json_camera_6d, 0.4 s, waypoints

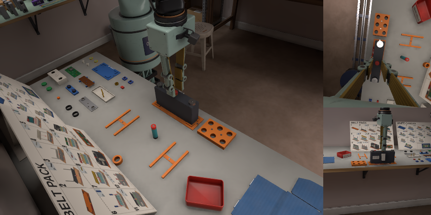R 48 -74 741, 10 70 71, -69 56 -45, 33. Base. Camera 606, -9 -70 -71
{"arm": {"position": [0.048, -0.074, 0.741], "rotation": [0.714, 0.450, -0.536, -0.693, 0.559, -0.454], "gripper": 0.033}, "base": [0.000, 0.000, 0.000]}

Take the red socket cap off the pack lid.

{"arm": {"position": [0.048, -0.070, 0.745], "rotation": [0.711, 0.449, -0.541, -0.697, 0.554, -0.456], "gripper": 0.008}, "base": [0.000, 0.000, 0.000]}
